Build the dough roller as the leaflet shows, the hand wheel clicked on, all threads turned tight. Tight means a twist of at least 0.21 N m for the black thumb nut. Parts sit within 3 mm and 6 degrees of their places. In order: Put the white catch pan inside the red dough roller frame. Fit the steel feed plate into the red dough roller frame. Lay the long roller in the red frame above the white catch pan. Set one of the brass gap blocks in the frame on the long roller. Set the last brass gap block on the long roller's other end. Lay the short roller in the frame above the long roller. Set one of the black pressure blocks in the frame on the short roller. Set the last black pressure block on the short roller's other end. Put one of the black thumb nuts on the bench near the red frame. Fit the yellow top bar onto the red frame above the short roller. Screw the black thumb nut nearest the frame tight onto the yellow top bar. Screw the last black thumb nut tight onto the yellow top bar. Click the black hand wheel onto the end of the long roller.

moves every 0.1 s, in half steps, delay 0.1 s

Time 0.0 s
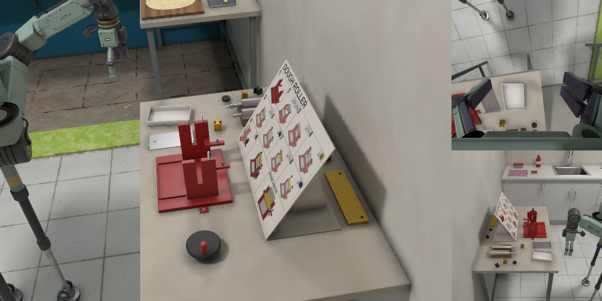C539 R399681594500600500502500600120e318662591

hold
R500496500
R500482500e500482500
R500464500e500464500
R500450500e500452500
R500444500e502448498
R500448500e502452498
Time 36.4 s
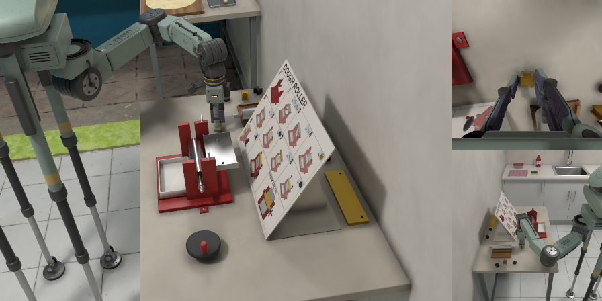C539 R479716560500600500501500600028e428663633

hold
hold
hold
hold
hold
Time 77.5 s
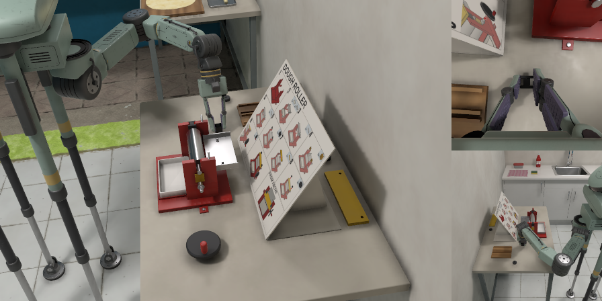C539 R480715555508592461402500479023e411667643

R500506500
R500510500
R500512500
R500510500
R498510500
R498510500
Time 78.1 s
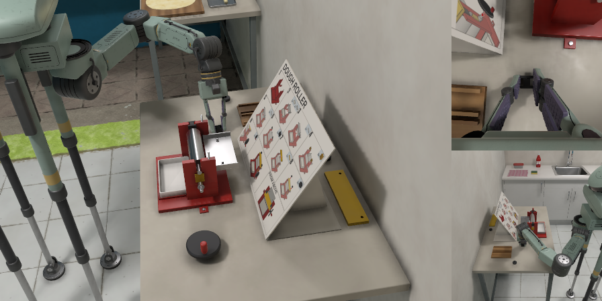C539 R480717555508592461402500479023e411668643

R500500500
hold
hold
hold
hold
hold
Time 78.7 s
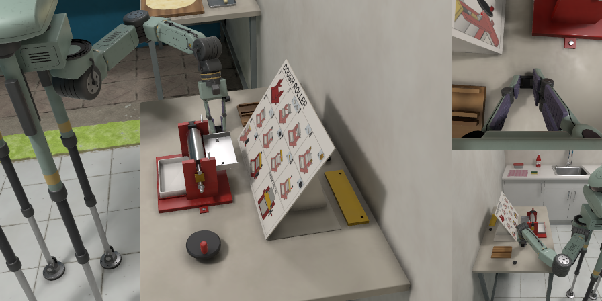C539 R480717555508592461402500479023e411668643

R500500500500500500515
hold
hold
hold
hold
hold
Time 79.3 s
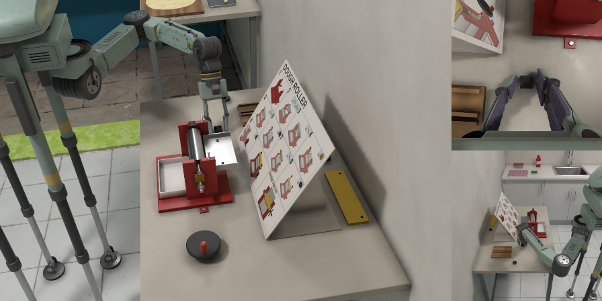C539 R480717555508592461402500479038e411668643

R497482508
R496464514500506498500
R495450517509528491500
R498450514519552485503
R499462504523570479500e531470483
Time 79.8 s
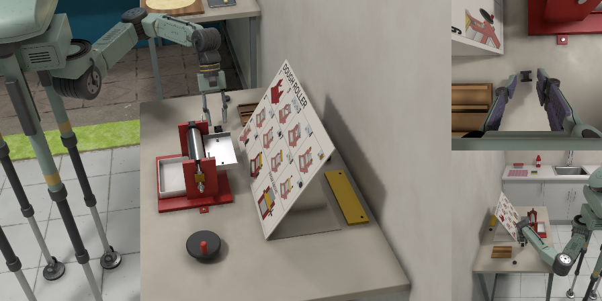C539 R479709558507593465400506498038e411664643

R502480498525580480500e540474478
R501492492527584482500e544476474
R502494490527586484500
R502494490526586488500
R504496490526586492500
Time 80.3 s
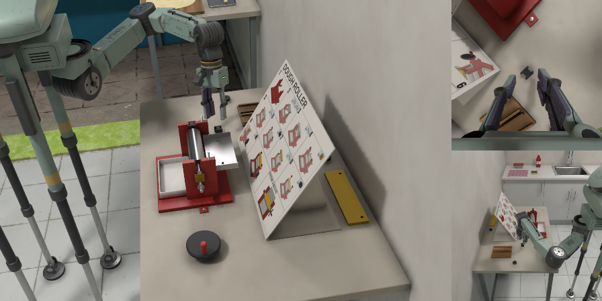C539 R479705557503599484427513567041e422659636

R504502488523584495500e546486467
R502508490521578497500e539486468
R501516494516560498500
R501522496510540500500
R500518498506518501500
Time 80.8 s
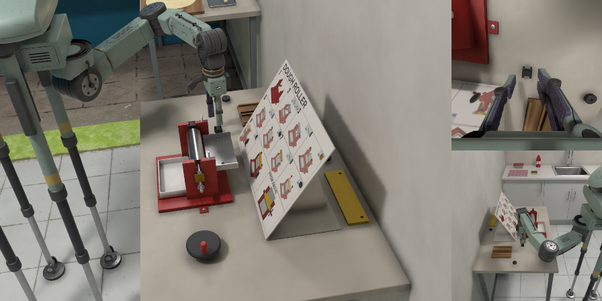C539 R480708555500600499477501597041e430658630

R500508498502506500500
R500500500
hold
R500502500
R500518500
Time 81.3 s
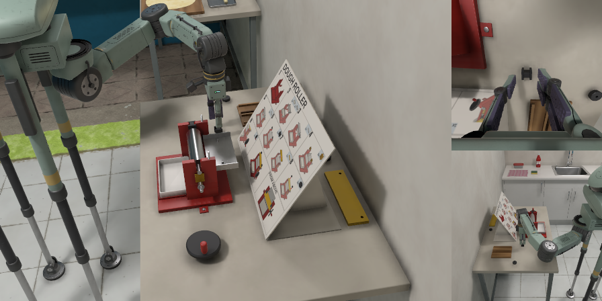C539 R480709555500600500480500598041e431658630

R500534500
R500538500
R500528500
hold
R500504500
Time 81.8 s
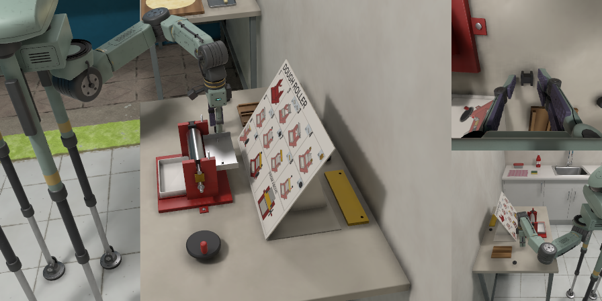C539 R480716554500600500480500598041e431662630

hold
R500500500500500500471
hold
hold
hold
hold
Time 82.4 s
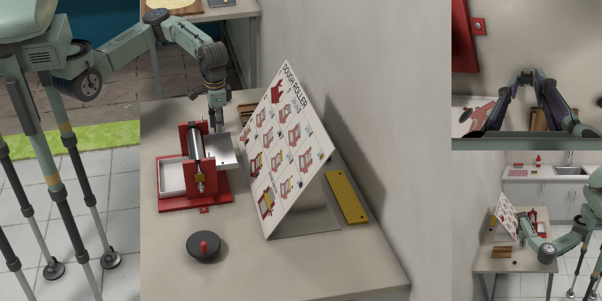C539 R480716554500600500480500598023e431662630

hold
hold
hold
hold
hold
R500478500
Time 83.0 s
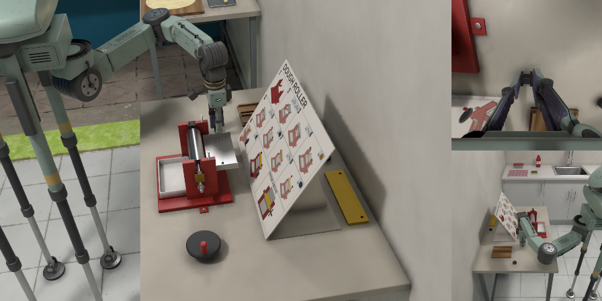C539 R480716554500600500480500598022e431662630

R500452500e499472496
R500420498e499456492
R499400494e502446484
R497390479e508442477
R494392461e518440464
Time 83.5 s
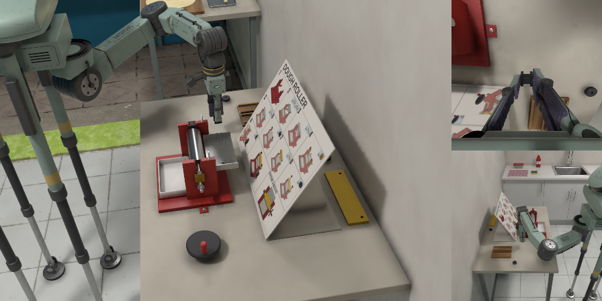C539 R480699554500600500480500598022e431651628

R491406438500502500500e530444452
R490418422e538446439
R488432407500502500500e541450429
R487440399500502500500e540452423
R486448395500504500500e539456417
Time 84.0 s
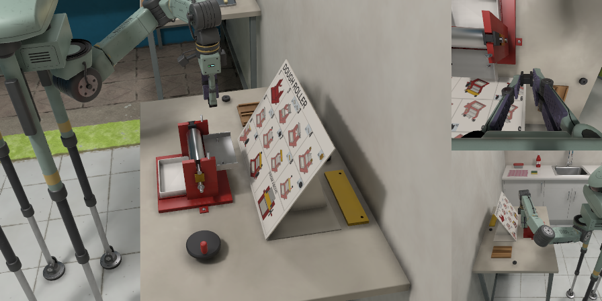C539 R477677535500600501481499598022e441638612

R486454395e535462416
R485460390498502500500e534466410
R485468388498502500500e530468408
R485476388e531480406
R485482386498502500500e540504397
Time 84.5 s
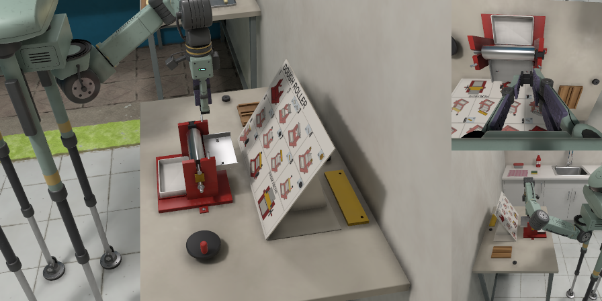C539 R473666508499600501483499599022e449629588

R485496384498504500500e539514395
R485512388e527512401
R489540413e517514428
R491562438e517524454
R497568465e515528482
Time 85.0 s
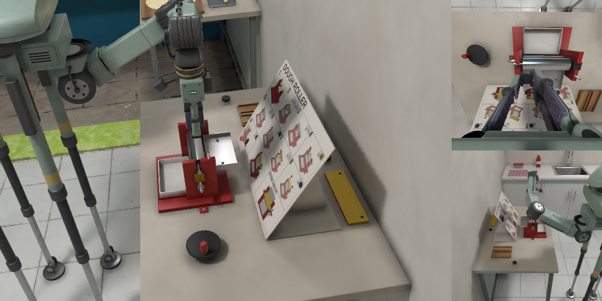C539 R470670481499600501485499599022e456633566

R498556486e510522498
R500532498
hold
hold
R500500500
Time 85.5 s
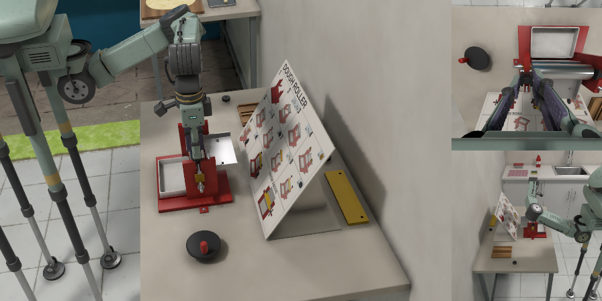C539 R470679478500600500485500599022e458636566

R500502500
R500510500
R500518500
R500526500
R500528500
R500526502
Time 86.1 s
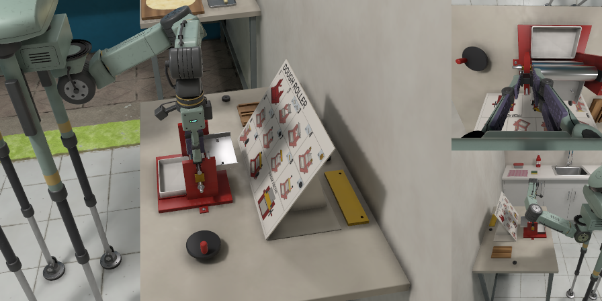C539 R470683478500600500485500599022e459638567

R500522500
R500514500
R500506500500502500500
hold
R500500500
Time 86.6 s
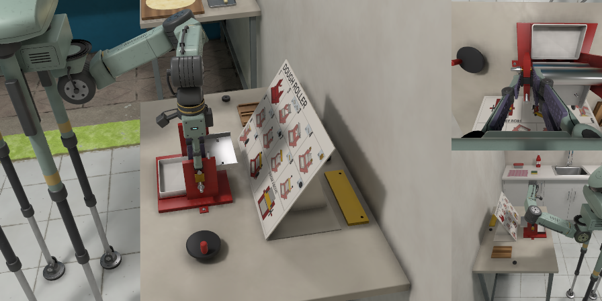C539 R470687478500600500486500599022e459640567

hold
R500500500500500500510
R500500500500500500509
hold
hold
hold
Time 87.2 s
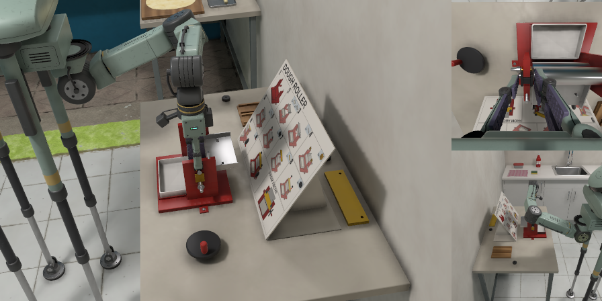C539 R470687478500600500486500599031e459640567

hold
R500478500
R499454504500498500500
R495430519498492500500e483462518
R494422542492482497509
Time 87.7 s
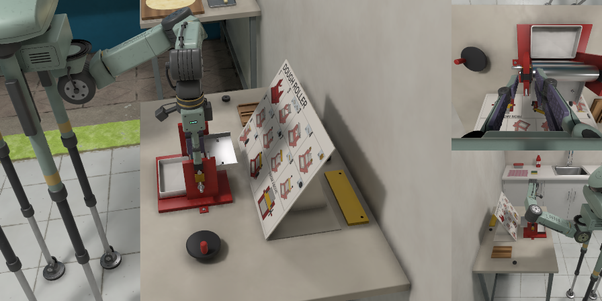C539 R470681479500600500485500599031e459638567

R499438573484462496500e480488592
R509470599478446499500e480526627
R523492615471432502500e471542649
R533502614467428503500e454542651
R540506609467426507500e441544645
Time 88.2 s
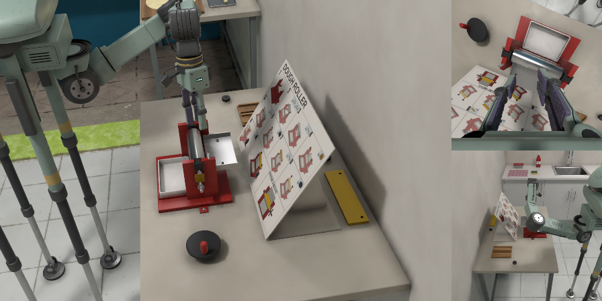C539 R472671501505598483446518582040e453638591

R544512606464428511500
R550516607461426516500
R553516605461428518500e419552607
R555516600462434521500e420546589
R558516598464440523500
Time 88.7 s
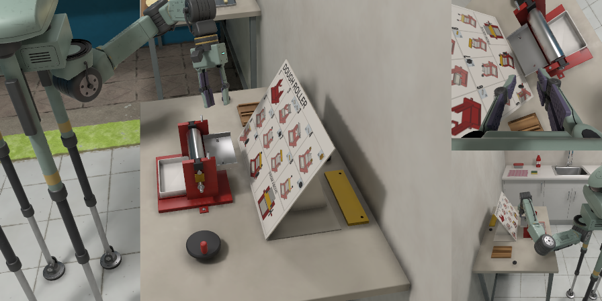C539 R485674530515588455405526519040e431654629

R566518597466446523500
R571518592470454522500
R578518585473460520500
R583518580477468517500e495538507
R588520572482476513500e513522494
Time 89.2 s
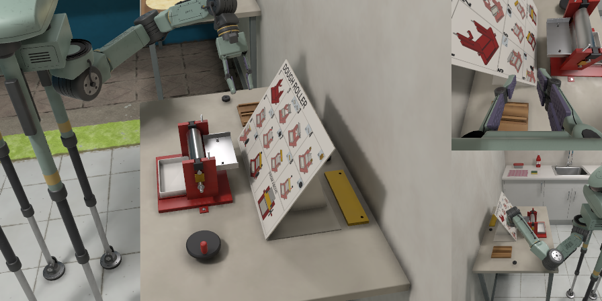C539 R504678553520577439403506476040e423668637

R595520569486482510500e527514484
R598520560491488507500e545520471
R603522552495492505500
R607526531495492503500
R608532509495492503500
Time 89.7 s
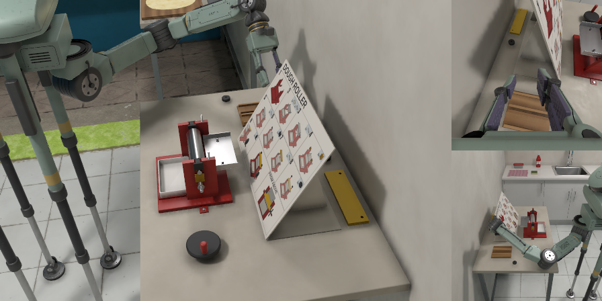C539 R529684568521572434406496465040e434672629

R602540471495492503500
R588544439495492503500
R566542411495492503500e554506438
R550538396497494504500e544506440
R537536388498496502500e537510445
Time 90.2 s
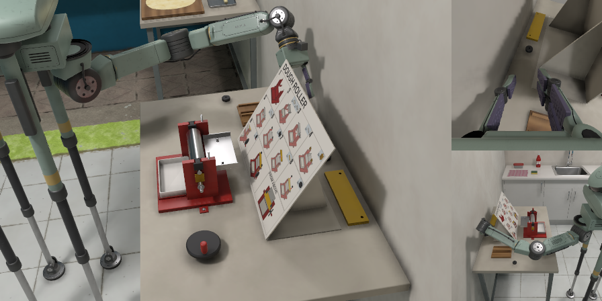C539 R549694554522570432409489459040e449674612

R532536384498496502500e537516441
R532536387498494502500e531516442
R530536387496496501500e530514438
R527538393496496501500
R525542405
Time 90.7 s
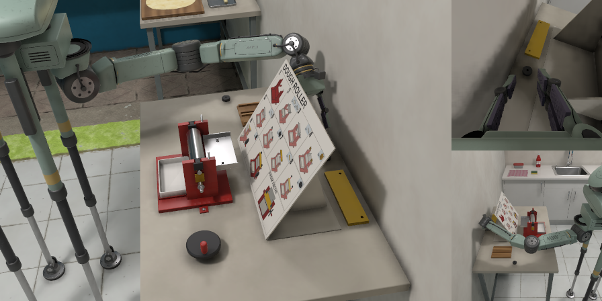C539 R557704526522569431411485457040e458677596

R518542436498498500500
R508540463
R502524488
R501508496
hold
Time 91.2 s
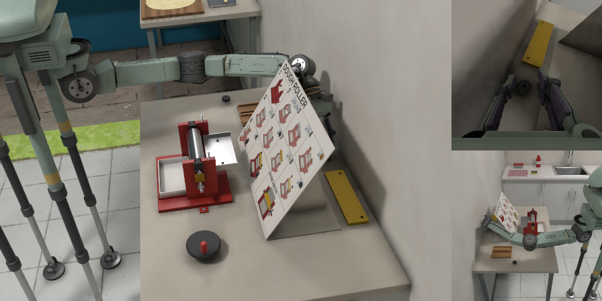C539 R559712517523568430412485456040e461681590

hold
R502514500500498500500
R502526500
R502530500
R502520500
hold
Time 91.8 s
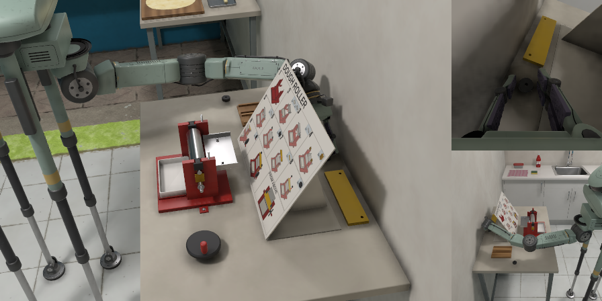C539 R560716517524568431412485455040e460684590

R500504500
hold
R500500500500500500479
hold
hold
hold
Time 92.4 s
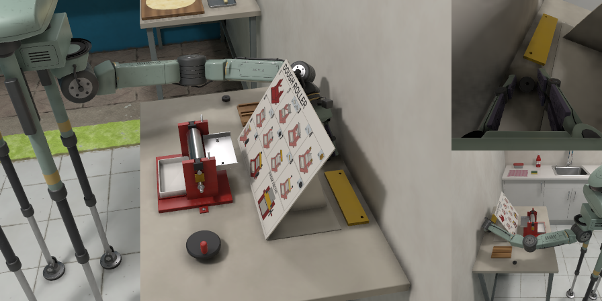C539 R560717517524568431412485455034e460684589

hold
hold
hold
hold
hold
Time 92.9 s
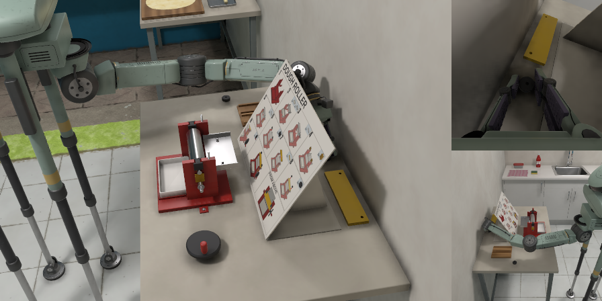C539 R560717517524568431412485455029e460684589

hold
R499480506
R495462517e497476518
R490454541
R482460564
R476470589
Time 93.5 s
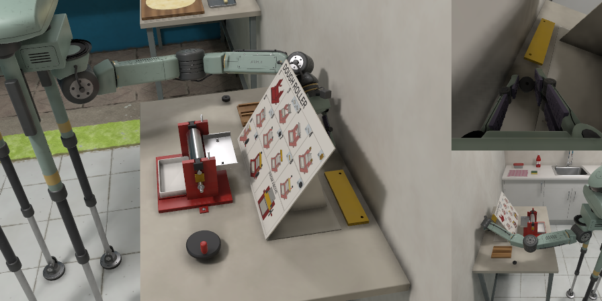C539 R558710524524568431412485455029e458681596

R469478607e467498572
R465486612e460498575
R459488609
R446490601500504500500
R429490592
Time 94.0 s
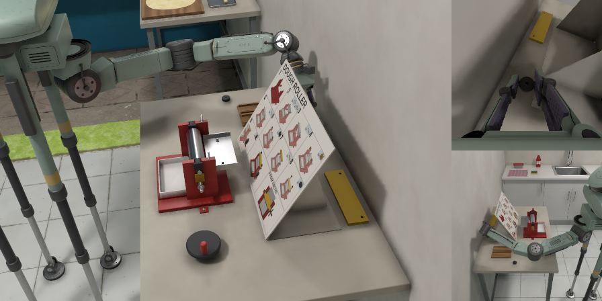C539 R548705551524568431412486455029e447682615

R410494571502508502500e430514576
R397496551502510502500e422516573
R386498533500510502500e419520568
R384500520500510502500e416526560
R379504508500512502500e419528550
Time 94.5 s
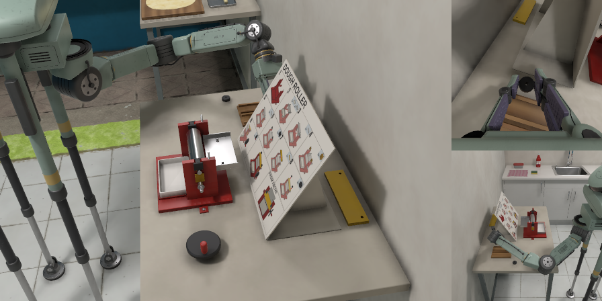C539 R522704564520568430409486460029e427687633

R379504498500512502500e423526543
R380504488498512502500e426524535
R382504478500512502500
R383506472500512502500
R387510468500510502500
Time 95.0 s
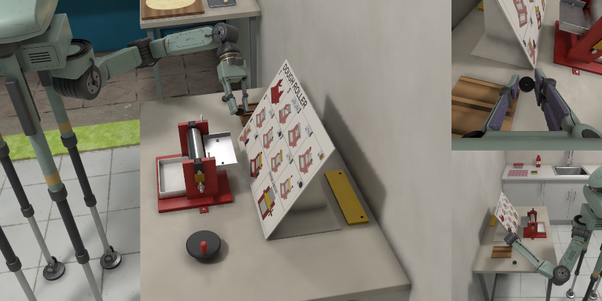C539 R492705561514569428406486469029e407693643

R401522471498510502500e439528513
R423534476498508502500
R456544485
R483544493
R496530497
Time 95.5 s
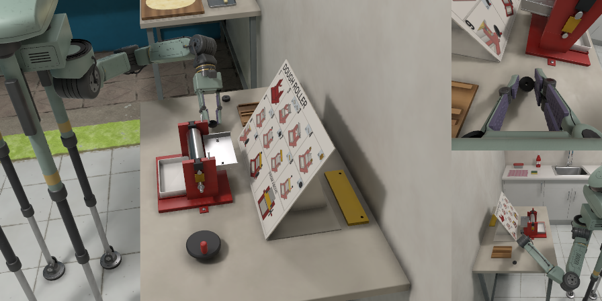C539 R475712556510568427405485473029e396700644

hold
hold
hold
R500502500
R500508500
R500512500
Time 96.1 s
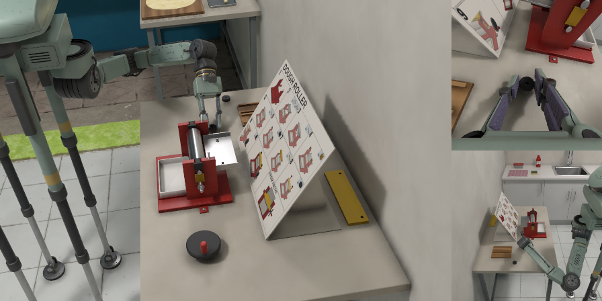C539 R475715556510568427405485473029e395702644

R500512500
R500510500
R500508500
R500500500
hold
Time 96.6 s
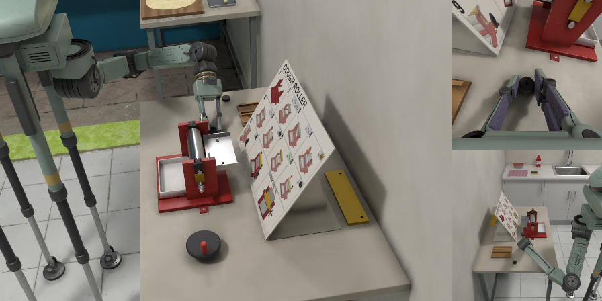C539 R475717556510568427405485474029e394703643

hold
hold
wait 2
R500500500500500500515
hold
hold
